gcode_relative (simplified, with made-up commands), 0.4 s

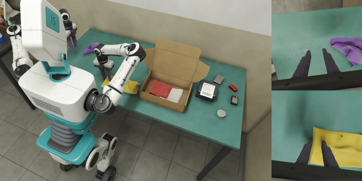R 409 -19 13, 1 -5 -100, 7 -100 5, 32. L 494 296 128, 0 0 -100, 100 7 0, 39. Base. Camera -360 -579 1018, 58 25 -77, 40 -91 1

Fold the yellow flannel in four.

T1 G91 G1 X0.3 Y-2.9 Z0.1 A-0.6 B0.1 C0.0 S21.8
